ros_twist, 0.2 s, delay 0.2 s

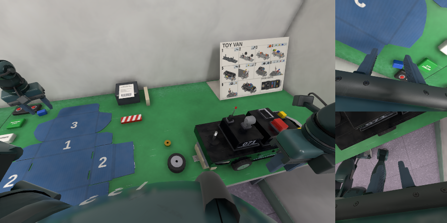R 304 -200 195, 1 0 -100, 33 -94 1, 31. L 367 678 91, 11 12 -99, -74 68 0, 56. Base. Head 16 46. Camera 107 22 512, 67 19 -72, 27 -96 0

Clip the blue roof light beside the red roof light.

right_twist: {linear: {x: 0.000, y: 0.000, z: 0.000}, angular: {x: 0.00, y: 0.00, z: 0.00}}
right_gripper: {position: 0.031}
left_twist: {linear: {x: 0.024, y: 0.113, z: -0.056}, angular: {x: 0.35, y: -0.32, z: 0.00}}
left_gripper: {position: 0.056}
cmd_vel: {linear: {x: 0.000, y: 0.000}, angular: {z: 0.00}}
head: {pan: 0.00, tilt: 0.00}
